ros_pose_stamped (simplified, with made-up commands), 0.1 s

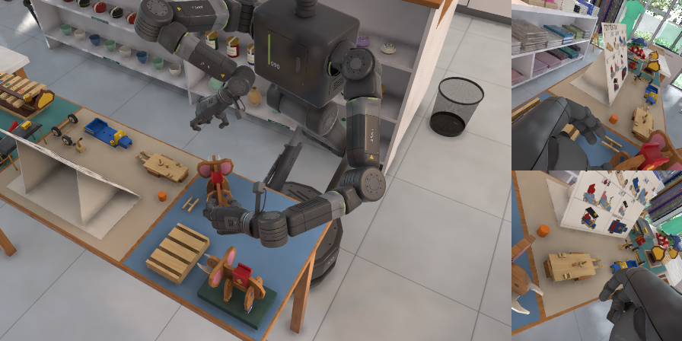R 300 -119 153, -11 -16 -98, 79 -61 1, 38, tips 15 11 114, 15 83 115, 6 44 74, -10 41 65, -21 38 58. L 495 133 161, -50 -68 -53, -80 60 0, 30, tips 14 -24 125, 24 -69 125, 6 -69 126, -10 -40 64, -22 -40 58. Base. Camera 994 720 1149, -49 -45 -74, -67 74 0
right_pose: {position: {x: 0.3004, y: -0.1191, z: 0.1533}, orientation: {x: 0.893, y: 0.439, z: -0.087, w: 0.047}}
right_gripper: {position: 0.0376}
right_thumb: {thumb_x: 0.0148, thumb_y: 0.0108, thumb_z: 0.1143}
right_index: {index_x: 0.0152, index_y: 0.0832, index_z: 0.1152}
right_middle: {middle_x: 0.0063, middle_y: 0.0436, middle_z: 0.0739}
right_ring: {ring_x: -0.0100, ring_y: 0.0408, ring_z: 0.0646}
right_little: {little_x: -0.0214, little_y: 0.0384, little_z: 0.0583}
left_pose: {position: {x: 0.4950, y: 0.1326, z: 0.1611}, orientation: {x: 0.395, y: -0.782, z: 0.216, w: 0.431}}
left_gripper: {position: 0.0302}
left_thumb: {thumb_x: 0.0144, thumb_y: -0.0239, thumb_z: 0.1248}
left_index: {index_x: 0.0236, index_y: -0.0693, index_z: 0.1255}
left_middle: {middle_x: 0.0063, middle_y: -0.0690, middle_z: 0.1255}
left_ring: {ring_x: -0.0102, ring_y: -0.0404, ring_z: 0.0642}
left_little: {little_x: -0.0219, little_y: -0.0396, little_z: 0.0578}
base: {forward: 0.0000, left: 0.0000, turn_left: 0.000}

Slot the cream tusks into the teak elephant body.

right_pose: {position: {x: 0.2985, y: -0.1218, z: 0.1588}, orientation: {x: 0.893, y: 0.438, z: -0.091, w: 0.047}}
right_gripper: {position: 0.0380}
right_thumb: {thumb_x: 0.0148, thumb_y: 0.0107, thumb_z: 0.1142}
right_index: {index_x: 0.0152, index_y: 0.0829, index_z: 0.1151}
right_middle: {middle_x: 0.0063, middle_y: 0.0439, middle_z: 0.0731}
right_ring: {ring_x: -0.0100, ring_y: 0.0408, ring_z: 0.0654}
right_little: {little_x: -0.0213, little_y: 0.0390, little_z: 0.0586}
left_pose: {position: {x: 0.4975, y: 0.1343, z: 0.1651}, orientation: {x: 0.395, y: -0.781, z: 0.216, w: 0.433}}
left_gripper: {position: 0.0307}
left_thumb: {thumb_x: 0.0145, thumb_y: -0.0237, thumb_z: 0.1248}
left_index: {index_x: 0.0236, index_y: -0.0690, index_z: 0.1255}
left_middle: {middle_x: 0.0062, middle_y: -0.0690, middle_z: 0.1255}
left_ring: {ring_x: -0.0102, ring_y: -0.0404, ring_z: 0.0660}
left_little: {little_x: -0.0215, little_y: -0.0395, little_z: 0.0587}
